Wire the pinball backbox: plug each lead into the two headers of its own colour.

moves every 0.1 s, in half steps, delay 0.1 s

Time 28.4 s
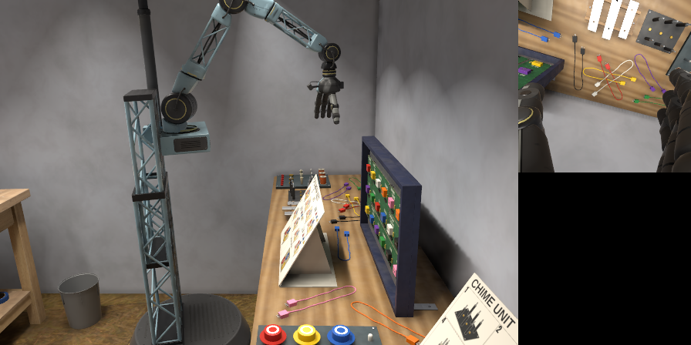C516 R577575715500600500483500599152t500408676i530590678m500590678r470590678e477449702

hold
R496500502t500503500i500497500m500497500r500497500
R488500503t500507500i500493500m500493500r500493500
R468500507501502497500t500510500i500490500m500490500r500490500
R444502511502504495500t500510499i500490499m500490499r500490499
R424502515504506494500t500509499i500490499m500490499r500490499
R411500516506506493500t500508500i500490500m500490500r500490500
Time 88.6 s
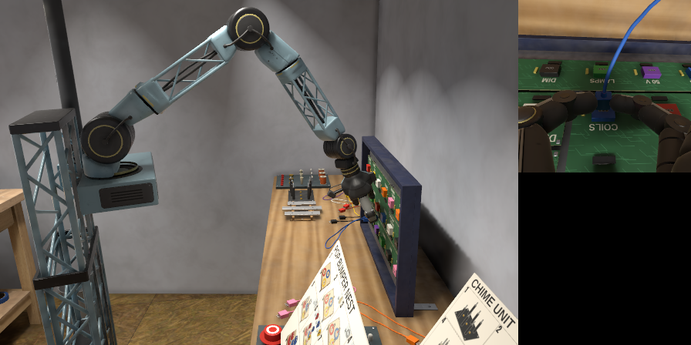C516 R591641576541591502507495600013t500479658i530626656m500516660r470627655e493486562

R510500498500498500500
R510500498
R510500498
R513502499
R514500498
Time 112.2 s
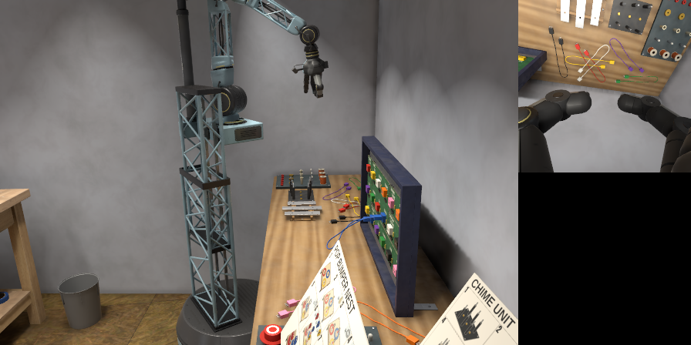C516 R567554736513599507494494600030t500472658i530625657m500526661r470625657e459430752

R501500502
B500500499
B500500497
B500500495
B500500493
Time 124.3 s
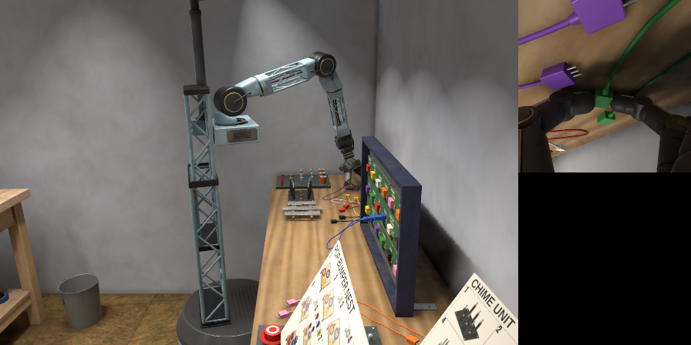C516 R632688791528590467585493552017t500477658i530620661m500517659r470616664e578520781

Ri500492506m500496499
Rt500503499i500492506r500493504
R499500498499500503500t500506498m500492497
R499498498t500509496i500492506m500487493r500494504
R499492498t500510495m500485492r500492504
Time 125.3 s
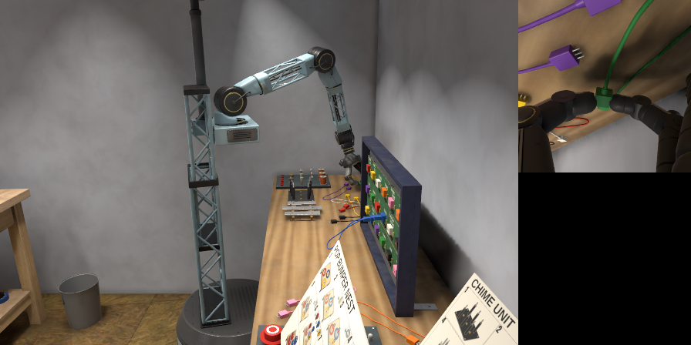C516 R632678790527590467585493552014t500478658i530606671m500516660r470597675e575511779

R497412488i500499500e478428468
R496406484i500499501e475424461
R497400482i500498501e470420459
R498396479e466420460
R496394480i500501499e462420457
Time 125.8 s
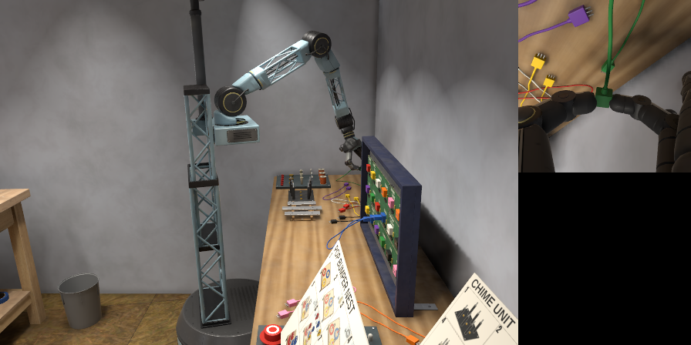C516 R632653786527590467585493553014t500478658i530601674m500516660r470595676e568491770

R495396478i500500499e460424456
R498396479i500499500e456428458
R497396482i500497502e454430459
R498394486498498501500i500495502e452432459
R497394488499494503500
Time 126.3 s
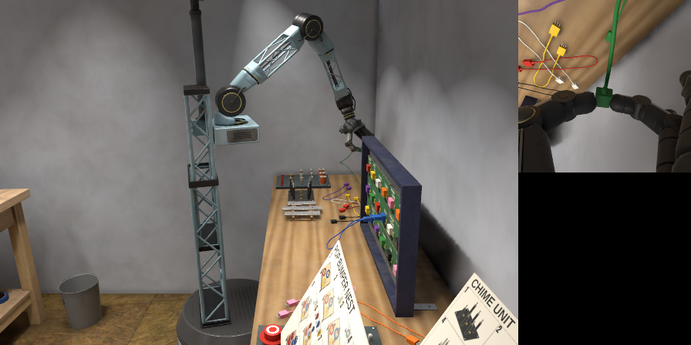C516 R630626781528590467585493553014t500478658i530600674m500516660r470595676e557472759

R501394491499492503500i500498501
R501394493501492502500i500497501
R500394496500492500500
R498394496500492500500
R499394498499492503500e446454469
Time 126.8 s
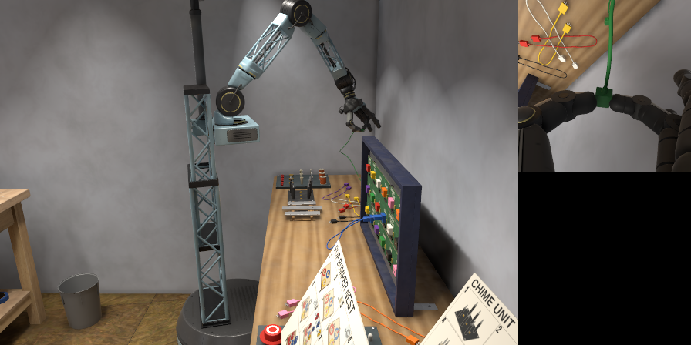C516 R630599780530591470580494559014t500478658i530594676m500516660r470595676e542457751

R501394497499492503500e447460468
R503394497499490503500e446462471
R501394497500490500500e444462476
R499392498500490500500
R500394496499492503500
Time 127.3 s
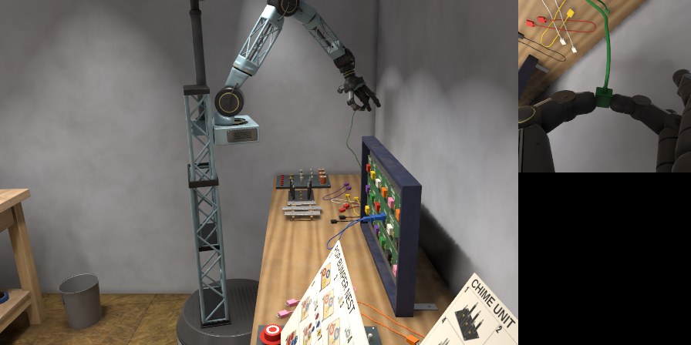C516 R630572779532591472575494566014t500478658i530594676m500516660r470595676e527447744

R502394495499492503500
R500396496500490500500
R495402489500490500500
R491412480500490500500
R486432462499492503500
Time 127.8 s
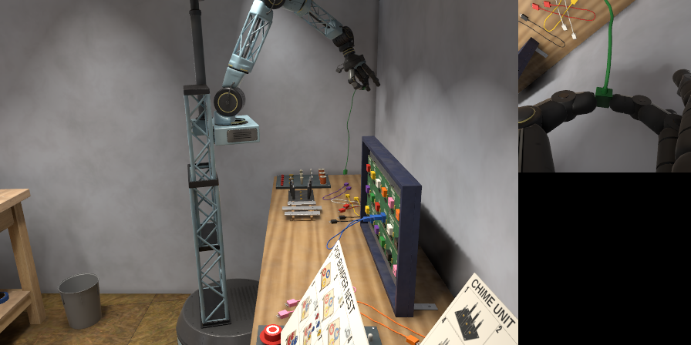C516 R629546777533591475569495573014t500478658i530594676m500516660r470595676e513440741

R479452444499492503500
R471470426501492502500
R463482413500490500500
R461490408500490500500
R459494407498492501500
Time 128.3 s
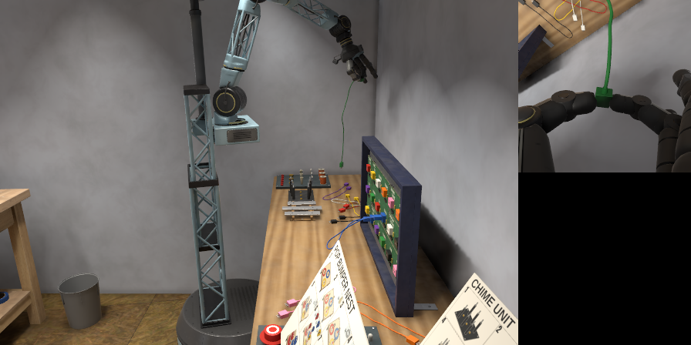C516 R622539759535591478562496578014t500478658i530594676m500516660r470595676e496434738

R460494406499492503500
R460492406499492503500
R460492406501490502500
R459492407500490500500
R459492407500492500500
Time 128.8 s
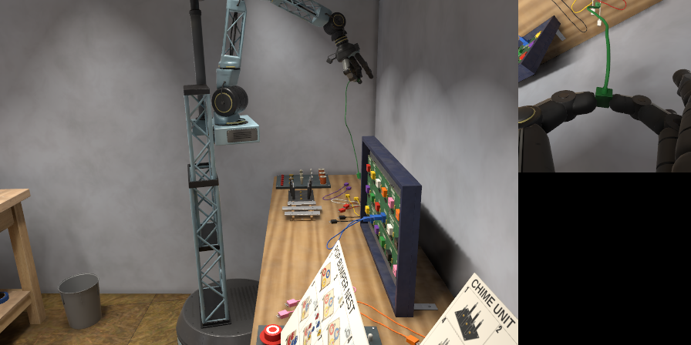C516 R611537735536591481555496583014t500478658i530594676m500516660r470595676e480431740

R460492406498492501500
R460492406499492503500
R460494406499490503500
R460492406499490503500
R460492406498492501500t500511494m500485493
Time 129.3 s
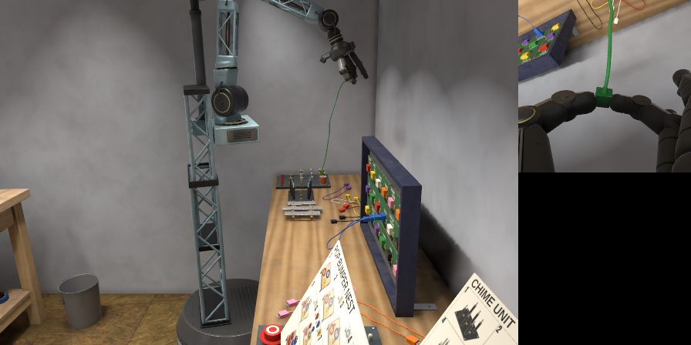C516 R601535711536592483548497588014t500478658i530594676m500516660r470595676e470430743

R459494407498492501500
R457494408498492501500
R455492408498490501500
R450494413499490503500
R443498417501490502500
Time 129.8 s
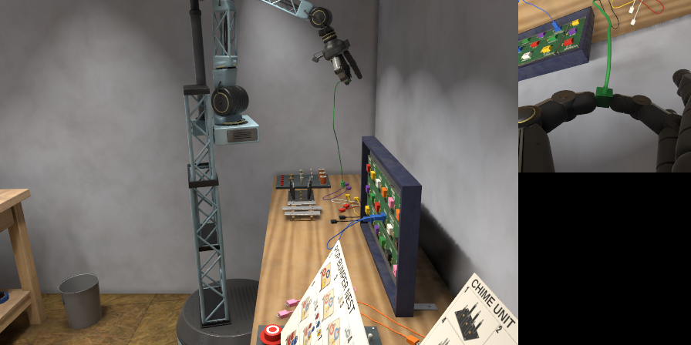C516 R590534688537592486541498591014t500479658i530594676m500516660r470595676e465430743

R439498422500492500500
R432498422498492501500e488500512
R431498425498492501500
R430500421499490503500
R428500422499490503500
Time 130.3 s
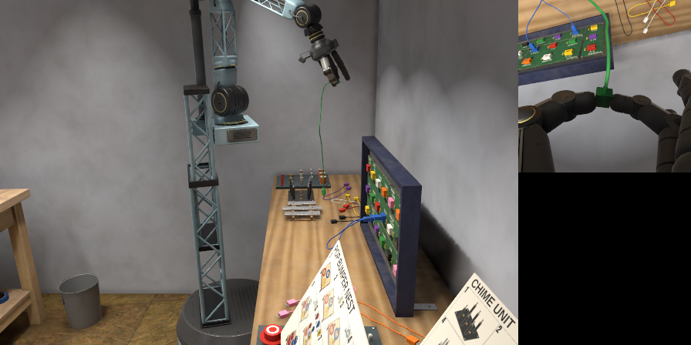C516 R573533669538592489533498594014t500479658i530594676m500516660r470595676e462430745

R431500425498490501500
R436502431498492501500
R452504449499494503500
R475504471
hold
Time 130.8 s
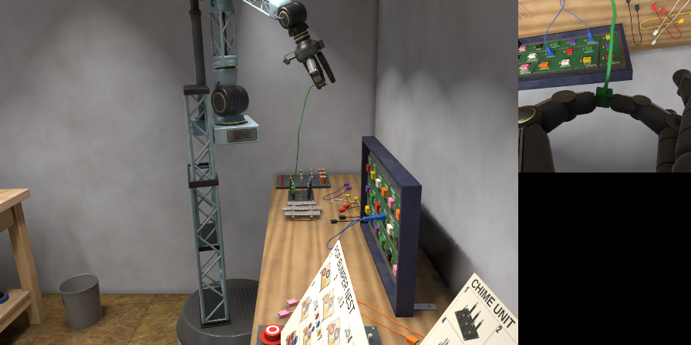C516 R559534654538592491526499596014t500479658i530594676m500516660r470595676e462430742

hold
hold
R500498500500500500500
hold
hold
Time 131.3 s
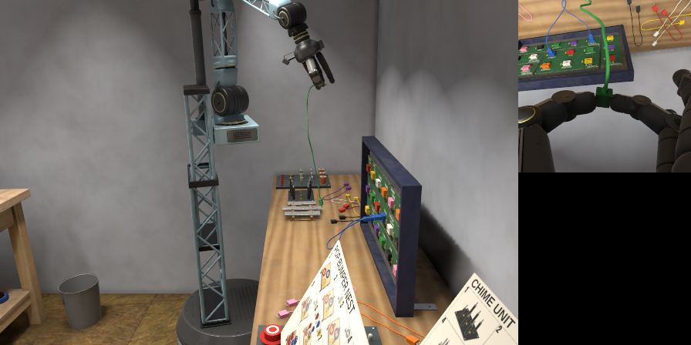C516 R559534654538592491527499596014t500479658i530594676m500516660r470595676e462430743

hold
hold
hold
R486510482500496500500
R471522467500492500500
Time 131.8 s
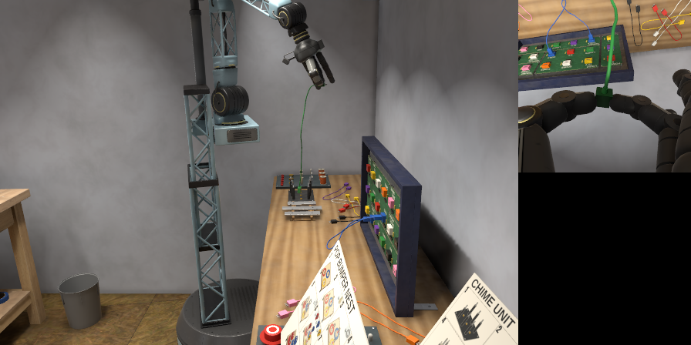C516 R558534653538592491526499597014t500479658i530594676m500516660r470595676e462430742

R468534461500490500500
R479540470500490500500
R487546479498490501500
R490550482498490501500
R488550481498490501500
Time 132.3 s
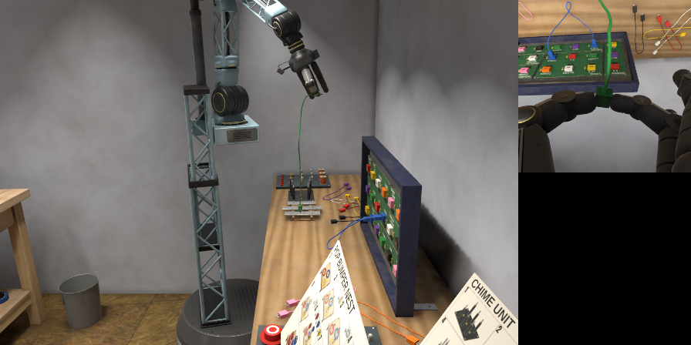C516 R553545646538592494517499599014t500479658i530594676m500516660r470595676e468430735

R488548481500492500500
R488548481500492500500
R490548482498490501500
R491548484498490501500
R491544484498492501500
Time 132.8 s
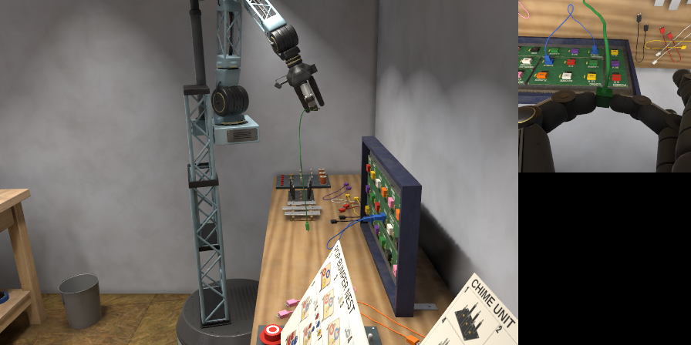C516 R550557641538592497508500600014t500479658i530594676m500516660r470595676e474431727

R492536486500494500500
R493526490500494500500
R496516495
R499508498
R500502500
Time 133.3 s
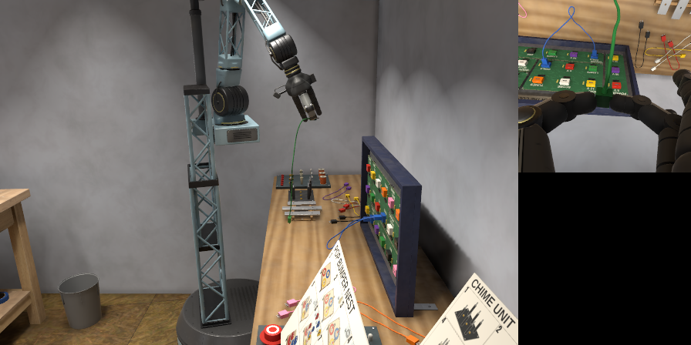C516 R549564639539592498504500600014t500479658i530594676m500516660r470595676e478432723

hold
hold
hold
hold
hold
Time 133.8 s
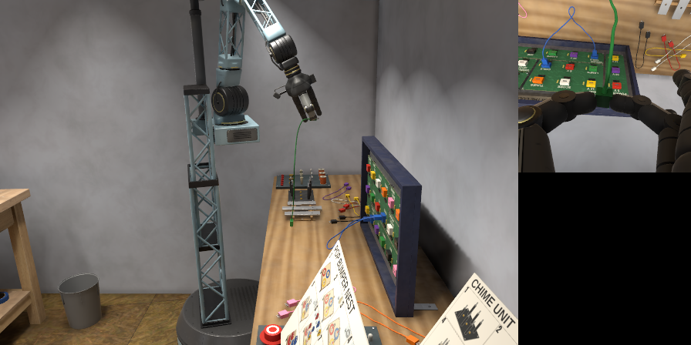C516 R549564639539592498504500600014t500479658i530594676m500516660r470595676e478432722

hold
hold
hold
hold
hold
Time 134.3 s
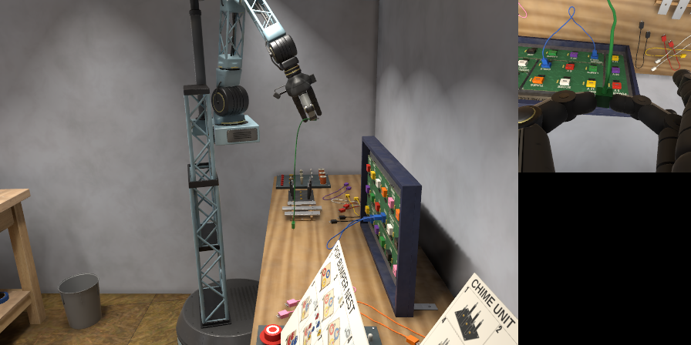C516 R549564639539592498504500600014t500479658i530594676m500516660r470595676e478432722

hold
hold
hold
hold
hold
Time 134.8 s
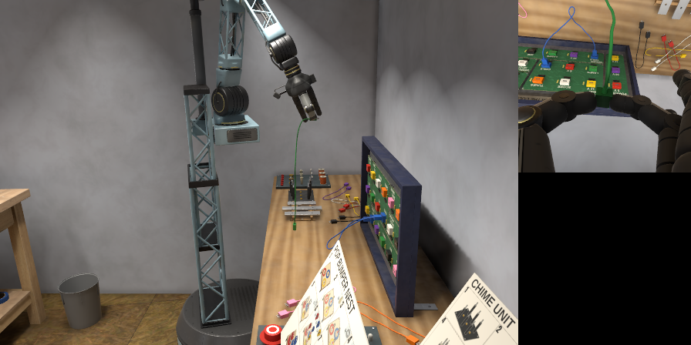C516 R549564639539592498504500600014t500479658i530594676m500516660r470595676e478432722

hold
hold
hold
hold
hold
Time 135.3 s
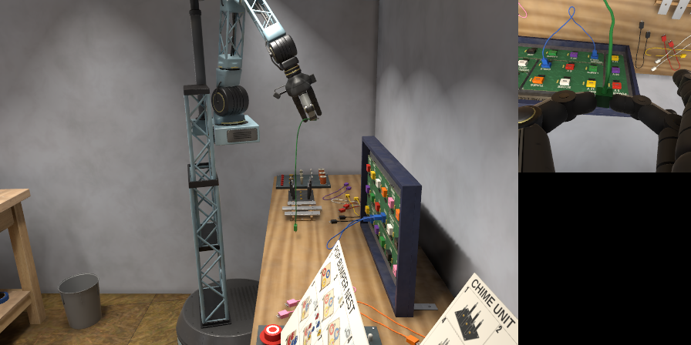C516 R549564639539592498504500600014t500479658i530594676m500516660r470595676e478432722

hold
hold
hold
hold
hold
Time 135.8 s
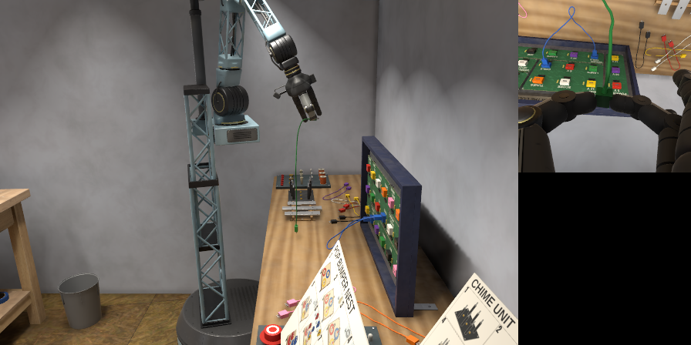C516 R549564639539592498504500600014t500479658i530594676m500516660r470595676e478432722

hold
hold
hold
hold
hold
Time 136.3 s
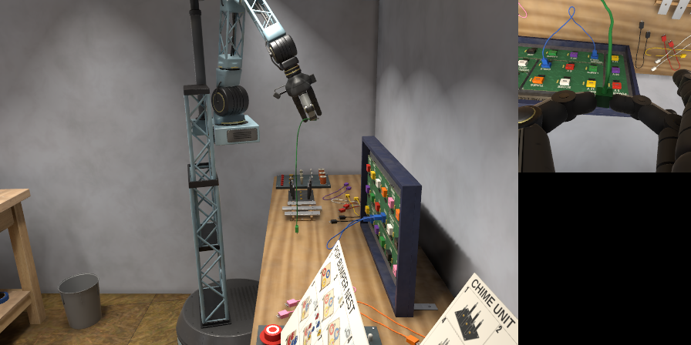C516 R549564639539592498504500600014t500479658i530594676m500516660r470595676e478432722

hold
hold
hold
hold
hold
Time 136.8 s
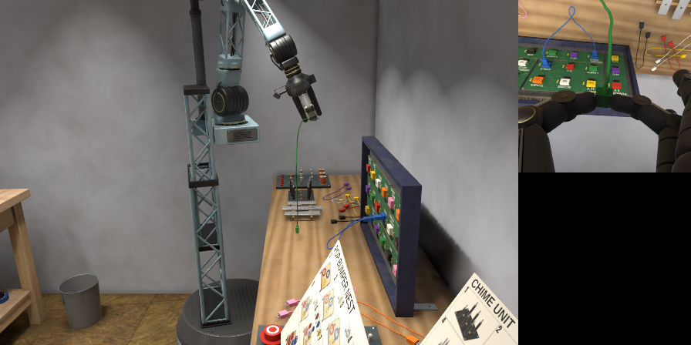C516 R549564639539592498504500600014t500479658i530594676m500516660r470595676e478432722

hold
hold
hold
hold
hold
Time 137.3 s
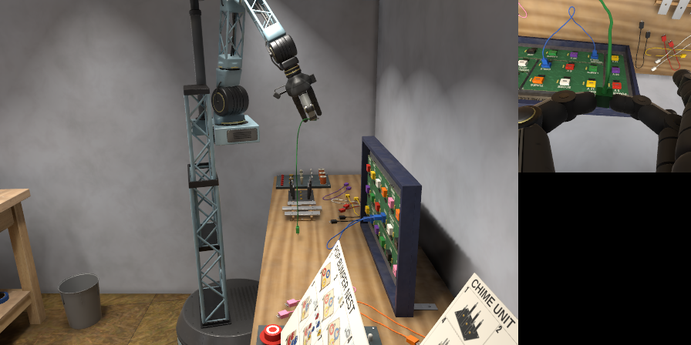C516 R549564639539592498504500600014t500479658i530594676m500516660r470595676e478432722

hold
hold
hold
hold
hold
Rt500511493i500507497m500485493r500508496
